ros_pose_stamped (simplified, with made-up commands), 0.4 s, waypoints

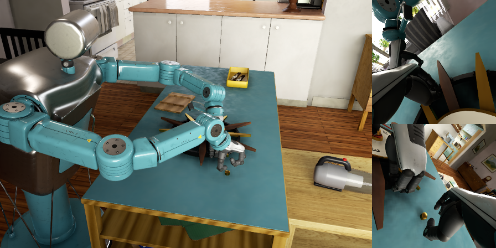R 745 -9 27, 0 0 -100, 77 64 0, 15, tips 17 25 106, 17 68 108, 6 43 74. L 671 87 18, 0 0 -100, -32 95 0, 1, tips 16 -38 124, 20 -55 125, 6 -54 125. Base. Camera 772 -893 655, -18 87 -47, 98 21 1
right_pose: {position: {x: 0.7450, y: -0.0093, z: 0.0267}, orientation: {x: -0.423, y: -0.906, z: 0.000, w: 0.001}}
right_gripper: {position: 0.0153}
right_thumb: {thumb_x: 0.0167, thumb_y: 0.0255, thumb_z: 0.1065}
right_index: {index_x: 0.0172, index_y: 0.0680, index_z: 0.1078}
right_middle: {middle_x: 0.0061, middle_y: 0.0434, middle_z: 0.0740}
left_pose: {position: {x: 0.6710, y: 0.0869, z: 0.0176}, orientation: {x: -0.164, y: 0.987, z: 0.000, w: 0.001}}
left_gripper: {position: 0.0014}
left_thumb: {thumb_x: 0.0157, thumb_y: -0.0382, thumb_z: 0.1237}
left_index: {index_x: 0.0202, index_y: -0.0549, index_z: 0.1252}
left_middle: {middle_x: 0.0057, middle_y: -0.0543, middle_z: 0.1251}
base: {forward: 0.0000, left: 0.0000, turn_left: 0.000}

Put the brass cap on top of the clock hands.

right_pose: {position: {x: 0.7433, y: -0.0085, z: 0.0253}, orientation: {x: -0.423, y: -0.906, z: 0.000, w: 0.000}}
right_gripper: {position: 0.0158}
right_thumb: {thumb_x: 0.0168, thumb_y: 0.0253, thumb_z: 0.1065}
right_index: {index_x: 0.0166, index_y: 0.0685, index_z: 0.1074}
right_middle: {middle_x: 0.0060, middle_y: 0.0435, middle_z: 0.0741}
left_pose: {position: {x: 0.6705, y: 0.0869, z: 0.0207}, orientation: {x: -0.162, y: 0.987, z: -0.005, w: 0.004}}
left_gripper: {position: 0.0000}
left_thumb: {thumb_x: 0.0193, thumb_y: -0.0663, thumb_z: 0.1094}
left_index: {index_x: 0.0199, index_y: -0.0346, index_z: 0.1148}
left_middle: {middle_x: 0.0052, middle_y: -0.0426, middle_z: 0.1185}
base: {forward: -0.0001, left: 0.0002, turn_left: 0.001}
